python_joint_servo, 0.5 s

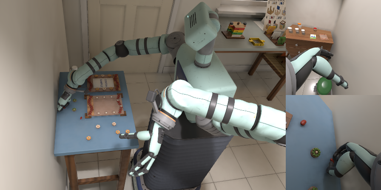R joints 69 39 -72 56 93 -36 -17, 662 -173 -2, 15 -13 -98, 64 76 0, 8, tips 14 25 90, 15 55 91, 5 36 62. L joints 40 139 -8 127 -116 88 -40, 425 412 478, 83 -2 -55, 16 -95 28, 81, tips 13 10 103, 18 -89 104, 3 -89 105. Torso joints 216. Base. Camera 512 722 1023, -22 -67 -71, -98 17 13
right.servo_j([1.199, 0.677, -1.258, 0.973, 1.621, -0.635, -0.293])
right.gripper.move(0.008)
right.move_thumb(0.014, 0.025, 0.090)
right.move_index(0.015, 0.055, 0.091)
right.move_middle(0.005, 0.036, 0.062)
left.servo_j([0.704, 2.418, -0.144, 2.223, -2.033, 1.539, -0.691])
left.gripper.move(0.081)
left.move_thumb(0.013, 0.010, 0.103)
left.move_index(0.018, -0.089, 0.104)
left.move_middle(0.003, -0.089, 0.105)
torso.move(0.216)
base.move(0.000, 0.000, 0.000)

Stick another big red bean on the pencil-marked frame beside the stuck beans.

right.servo_j([1.196, 0.675, -1.259, 0.969, 1.622, -0.635, -0.298])
right.gripper.move(0.001)
right.move_thumb(0.014, 0.029, 0.090)
right.move_index(0.015, 0.048, 0.092)
left.servo_j([0.702, 2.419, -0.141, 2.222, -2.032, 1.540, -0.692])
